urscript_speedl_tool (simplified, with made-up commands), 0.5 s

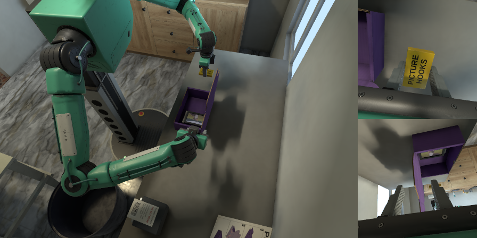R 12 777 406, 24 69 68, -94 1 33, 51. L 78 871 830, 1 100 0, 33 0 94, 44. Base. Camera 1812, -7 85 52, 100 9 0

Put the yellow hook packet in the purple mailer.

right: speedl(in_tool([0.002, -0.001, -0.001, 0.00, 0.00, 0.00]), a=5)
right: rq_move(138)
left: speedl(in_tool([0.012, -0.236, 0.004, 0.00, 0.00, -0.02]), a=5)
left: rq_move(161)
set_base([0.000, 0.000, 0.000])
